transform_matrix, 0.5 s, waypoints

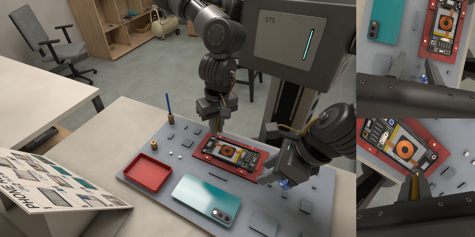R 481 3 87, 0 0 -100, 92 -39 0, 14. L 526 197 101, 13 -45 -88, -96 -27 0, 42. Camera 849 308 552, -45 -61 -65, -74 66 -10
right matrix: 0.386 0.923 -0.001 0.481 0.923 -0.386 0.003 0.003 0.002 -0.002 -1.000 0.087; gripper: 0.014
left matrix: 0.238 -0.962 0.131 0.526 -0.850 -0.272 -0.451 0.197 0.470 -0.004 -0.883 0.101; gripper: 0.042

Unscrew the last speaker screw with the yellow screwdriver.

right matrix: -0.761 0.649 -0.005 0.479 0.649 0.761 0.002 0.003 0.005 -0.001 -1.000 0.084; gripper: 0.000
left matrix: 0.238 -0.963 0.130 0.526 -0.850 -0.271 -0.451 0.197 0.470 -0.003 -0.883 0.101
